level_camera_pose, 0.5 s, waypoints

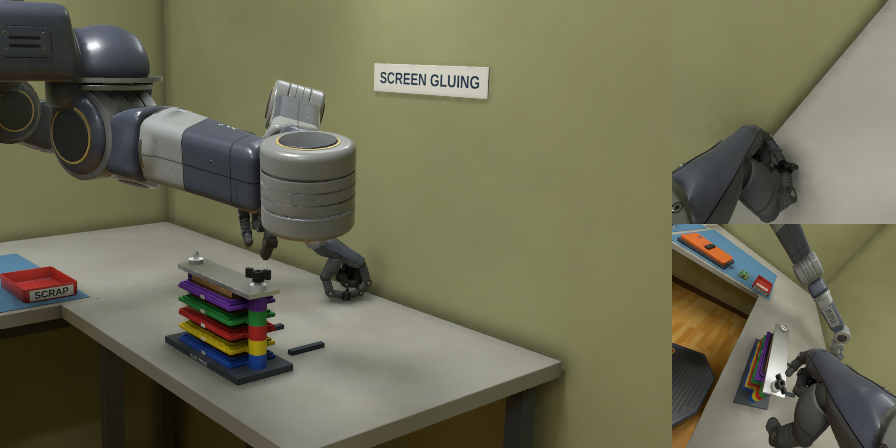R -111 283 1180, 0 100 0, -39 0 92, 43, tips 15 8 119, 15 87 120, 6 44 74, -10 40 66, -22 40 59. L 29 498 1631, 0 100 0, -93 0 -36, 4, tips 18 -32 106, 18 -60 107, 7 -43 71, -10 -40 63, -21 -40 57. Base. Camera 500, 0 20 98, 100 -2 0
R472571545500600500461500592043t500500500i500500500m500500500r500500500l500500500 L507625658500600500407500464004t500500500i500500500m500500500r500500500l500500500 B500500500

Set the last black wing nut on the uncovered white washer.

L507618658500600500407500464000t501491496i502509496m500500495r500500495l500500497
